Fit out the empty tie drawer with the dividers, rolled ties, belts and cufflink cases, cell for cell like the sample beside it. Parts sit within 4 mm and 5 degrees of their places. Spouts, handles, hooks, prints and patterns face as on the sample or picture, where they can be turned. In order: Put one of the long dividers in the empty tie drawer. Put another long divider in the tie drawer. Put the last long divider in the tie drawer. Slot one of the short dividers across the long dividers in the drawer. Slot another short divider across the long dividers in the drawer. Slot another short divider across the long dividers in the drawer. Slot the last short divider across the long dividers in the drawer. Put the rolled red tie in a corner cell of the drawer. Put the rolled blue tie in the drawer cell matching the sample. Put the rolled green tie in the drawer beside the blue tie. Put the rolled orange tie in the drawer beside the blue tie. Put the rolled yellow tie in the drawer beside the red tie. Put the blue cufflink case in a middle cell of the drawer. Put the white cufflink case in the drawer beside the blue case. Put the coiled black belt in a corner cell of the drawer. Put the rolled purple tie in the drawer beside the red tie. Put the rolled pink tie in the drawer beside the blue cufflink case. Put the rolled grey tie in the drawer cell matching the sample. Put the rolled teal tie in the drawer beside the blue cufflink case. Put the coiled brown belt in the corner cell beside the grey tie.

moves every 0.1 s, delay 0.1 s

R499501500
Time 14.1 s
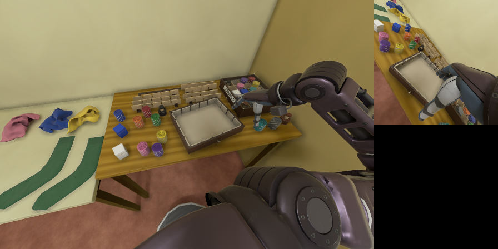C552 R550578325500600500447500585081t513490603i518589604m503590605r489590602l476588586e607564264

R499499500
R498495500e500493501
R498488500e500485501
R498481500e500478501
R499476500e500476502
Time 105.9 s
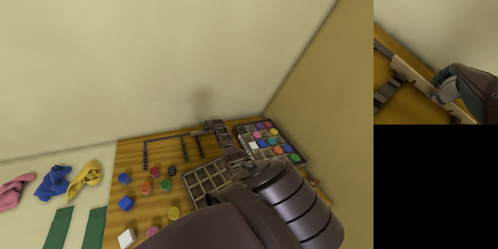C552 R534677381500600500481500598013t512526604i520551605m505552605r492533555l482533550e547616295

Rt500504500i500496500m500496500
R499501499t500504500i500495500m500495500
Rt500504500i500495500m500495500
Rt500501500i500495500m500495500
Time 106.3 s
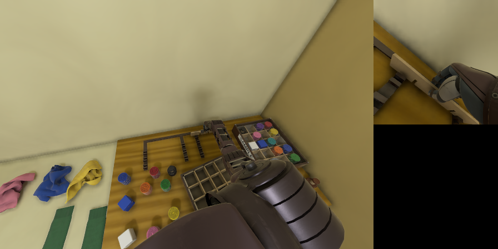C552 R534678381500600500482500598004t512530604i520547605m505547605r492533555l482533550e547616295

Rt501504499i500499499m500499499
Rt501510496i499497498m499497497r500501499l500500499
R500498500t502516494i499495497m499495497r500500497l500500498
R499491500i498494497m499494497l501500498
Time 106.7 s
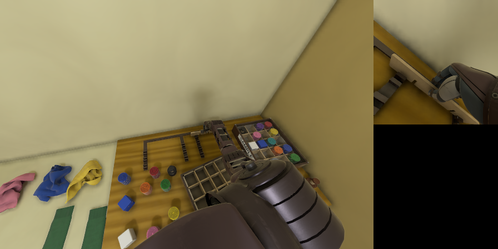C552 R534679381500600500482500598002t513531604i520546605m505546605r492534554l482533549e547616295

R500479500i498493497m500493497r500500498l501500498
R500468499500499500500r500500498l501500498
R501463495500497500500r500500498l500500498
R503465489500493501500r500500498l500500498
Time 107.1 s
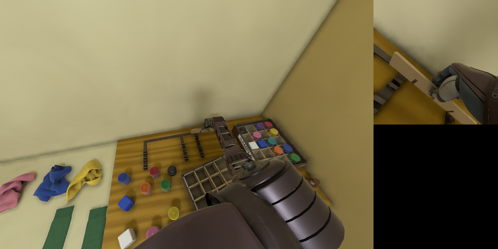C552 R534669381500600500481500598001t512532604i519546605m506546605r492533551l483533546e549616293

R508475479500488500500
R512487470500483500500r500501498l500501498
R515496462500478500500
R518500456500474500500
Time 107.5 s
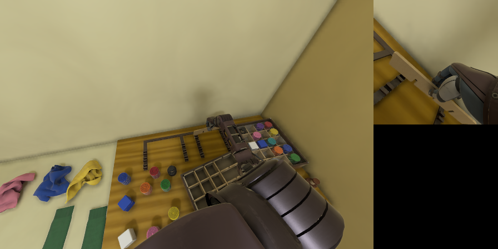C552 R538661373500600500464500593001t513532604i519546605m506546605r492534549l482534544e559616287

R520501452500471500500r499501499l500501499e543486470
R520501450500470501500e540484471
R520502450499470501500
R520502450499470500500
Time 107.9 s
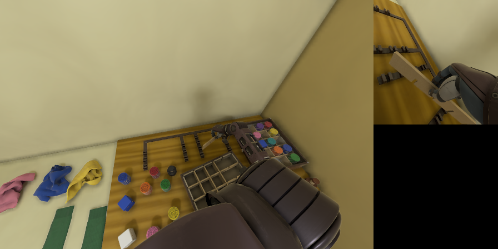C552 R545661354500600501431500573001t513532604i519546605m506546605r491535548l482535543e575612276

R520502451500470500500r500501499
R520502451500470500500
R520502450500470500500
R520501450500470500500
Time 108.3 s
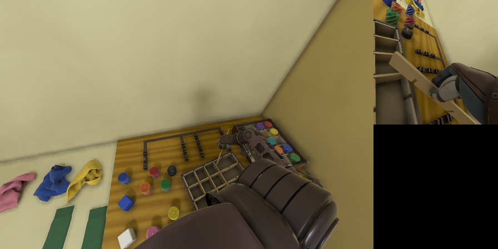C552 R553661335500600501408500540001t513532604i519546605m506546605r491536547l482535543e586604266

R520502451499470500500
R521502451499470500500e520475485
R520502451500470500500e519474486
R520502452500471499500e520470488
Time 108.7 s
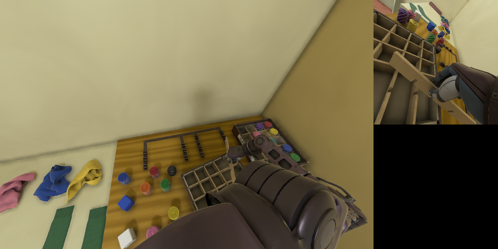C552 R561661316500600501400500500001t513532604i519546605m506546605r491536547l482535543e593597258

R518502456499474499500e517471492
R515502462499477500500e513476493
R511501470499482500500
R507501479500487500500
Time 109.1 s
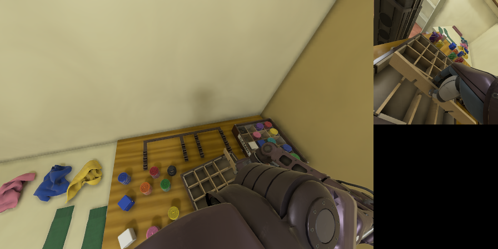C552 R567662299500600501406500467001t513532604i519546605m506546605r491536547l482535543e600587254

R504501488500492500500
hold
R500501499
hold
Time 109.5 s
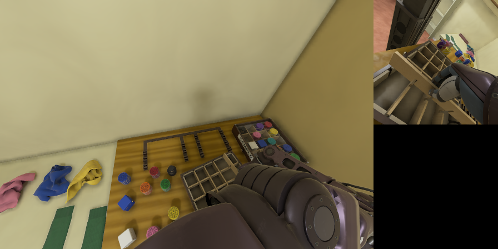C552 R569661295500600501409500457001t513532604i519546605m506546605r491536547l482535543e601585252

Rt501513495i499494498m499493496
hold
hold
hold
hold
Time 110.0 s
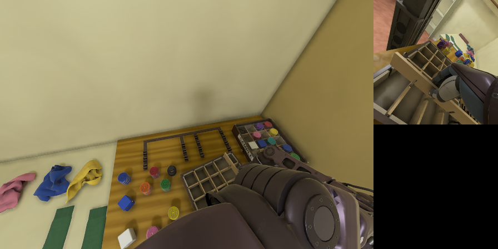C552 R569661295500600500409500458001t512532604i520546605m505546605r491536547l482535543e601585252

R498502501
hold
R498501501
hold
